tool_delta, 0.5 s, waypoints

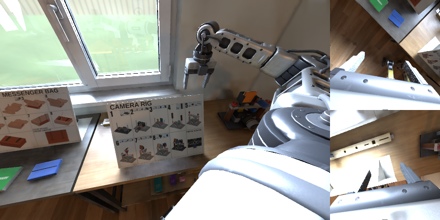R 141 257 469, -1 100 9, 99 0 12, 82. L -441 204 3, -9 99 11, 77 0 64, 110. Base. Head -40 41. Camera 541, 0 66 75, 100 0 0

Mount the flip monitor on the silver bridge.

R513349501501508497505 L500500500 B500500500
